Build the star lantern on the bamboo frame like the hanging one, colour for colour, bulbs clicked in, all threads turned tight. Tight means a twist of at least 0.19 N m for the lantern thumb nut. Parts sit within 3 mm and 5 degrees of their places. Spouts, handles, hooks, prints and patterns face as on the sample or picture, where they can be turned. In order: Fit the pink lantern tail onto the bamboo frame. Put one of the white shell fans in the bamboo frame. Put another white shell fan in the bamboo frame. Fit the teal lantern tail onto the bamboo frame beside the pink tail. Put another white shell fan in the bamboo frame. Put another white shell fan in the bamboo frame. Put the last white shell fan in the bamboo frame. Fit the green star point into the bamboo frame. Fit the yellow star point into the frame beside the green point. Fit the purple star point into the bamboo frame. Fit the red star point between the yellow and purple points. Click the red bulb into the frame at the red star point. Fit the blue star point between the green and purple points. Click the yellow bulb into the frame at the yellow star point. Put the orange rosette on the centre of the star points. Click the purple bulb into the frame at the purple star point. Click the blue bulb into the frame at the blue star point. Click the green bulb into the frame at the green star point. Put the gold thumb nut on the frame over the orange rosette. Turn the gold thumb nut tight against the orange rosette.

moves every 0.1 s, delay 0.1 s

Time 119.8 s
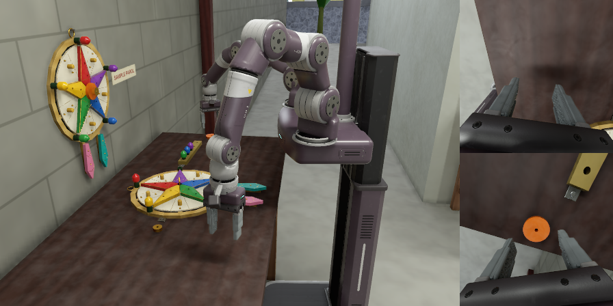C523 R475647700500600499405500467071e514550659 L495640453500600500409500541058e521522475

hold
R501499499501500500500
hold
hold
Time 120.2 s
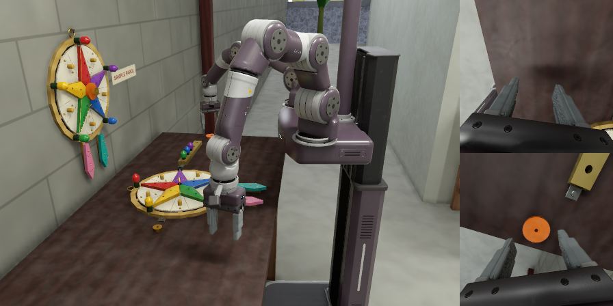C523 R475647700500600500405500467071e514551659 L495641453500600500409500541058e521522475

hold
hold
R501499499
R501499498
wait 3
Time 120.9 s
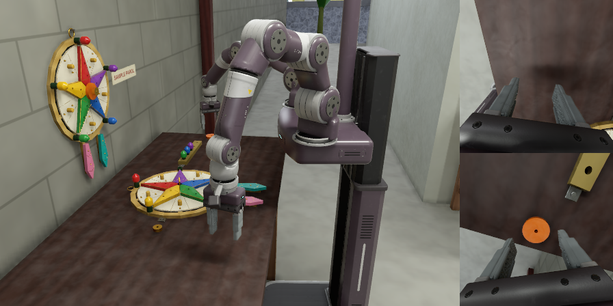C523 R475647700500600500405500467071e514551658 L495641453500600500409500541058e521522475

R501507500
R501515500500500501500
R501520500
R501520500
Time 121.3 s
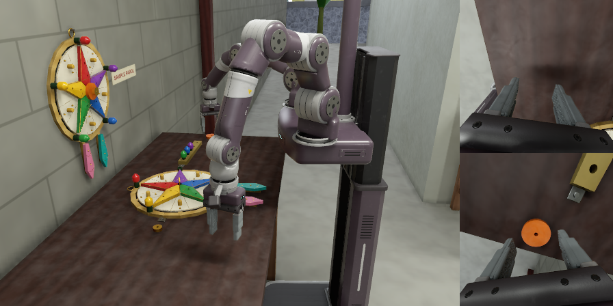C523 R475651700500600500405500467071e513553659 L495641453500600500409500541058e521522475

R501517500
R501514500
R501508499
hold
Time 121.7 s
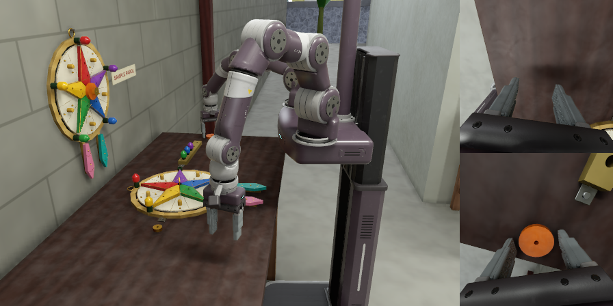C523 R475659700500600500405500467071e513560660 L495641453500600500409500541058e521522475

hold
R501499500500500500479
hold
hold
